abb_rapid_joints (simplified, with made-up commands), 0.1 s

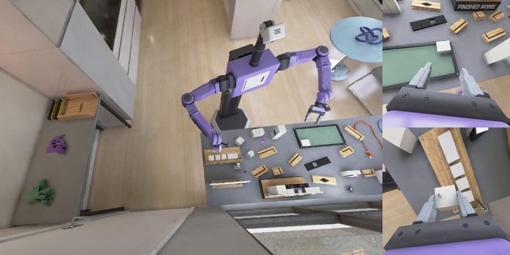R joints 118 86 55 105 69 92 -71, 455 -429 118, 7 14 -99, 87 -49 -1, 49. L joints 116 88 52 116 82 44 -23, 527 325 140, 55 -38 -74, -58 -82 0, 69. Torso joints 795. Base. Camera 741 -630 1347, -39 5 -92, 33 94 -9
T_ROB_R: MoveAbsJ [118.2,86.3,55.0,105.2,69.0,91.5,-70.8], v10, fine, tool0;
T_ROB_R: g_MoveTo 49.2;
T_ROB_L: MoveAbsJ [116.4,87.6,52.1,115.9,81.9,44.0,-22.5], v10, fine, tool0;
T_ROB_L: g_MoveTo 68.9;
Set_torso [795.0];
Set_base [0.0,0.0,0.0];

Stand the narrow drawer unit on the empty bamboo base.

T_ROB_R: MoveAbsJ [117.1,87.9,55.0,98.5,83.4,83.9,-83.1], v300, fine, tool0;
T_ROB_R: g_MoveTo 39.2;
T_ROB_L: MoveAbsJ [116.4,87.6,52.1,115.8,81.9,43.9,-22.5], v10, fine, tool0;
